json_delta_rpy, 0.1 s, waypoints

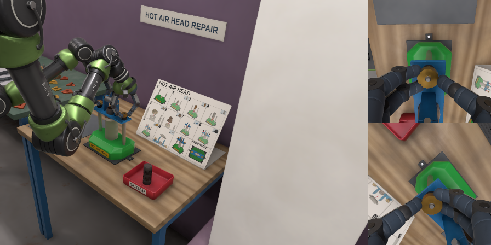R 524 -72 204, 0 0 -100, -81 58 0, 18, tips 0 -18 143, 12 14 145, -12 20 146. L 525 82 205, 0 0 -100, 100 -10 0, 18, tips 0 18 144, 12 -20 146, -12 -14 146. Base. Camera -154 -822 706, 73 50 -46, 60 -79 10

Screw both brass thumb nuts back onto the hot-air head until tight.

{"right": {"position": {"x": 1.1, "y": 1.7, "z": 1.0}, "rotation": {"roll": -0.1, "pitch": -0.1, "yaw": -0.3}, "grip": 0.17, "thumb": {"thumb_x": 0.0, "thumb_y": -3.0, "thumb_z": 0.0}, "index": {"index_x": 0.0, "index_y": 3.0, "index_z": 0.0}, "middle": {"middle_x": 0.0, "middle_y": 2.0, "middle_z": 0.0}}, "left": {"position": {"x": 0.6, "y": 2.3, "z": 0.5}, "rotation": {"roll": 0.1, "pitch": -0.3, "yaw": -0.2}, "grip": 0.17, "thumb": {"thumb_x": 0.0, "thumb_y": 2.0, "thumb_z": 0.0}, "index": {"index_x": 0.0, "index_y": -2.0, "index_z": 0.0}, "middle": {"middle_x": 0.0, "middle_y": -3.0, "middle_z": 0.0}}, "base": {"forward": 0.4, "left": 0.2, "turn_left": 0.0}}
